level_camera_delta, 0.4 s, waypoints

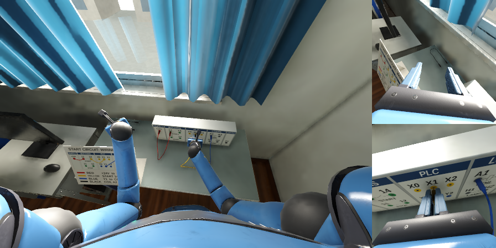R 68 792 497, 9 57 81, 99 0 -12, 11. L -376 545 418, -55 58 60, 73 -1 68, 60. Base. Camera 940, 0 79 61, 100 0 0

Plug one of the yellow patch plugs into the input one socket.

R501500515500500500489 L500500501 B500500500
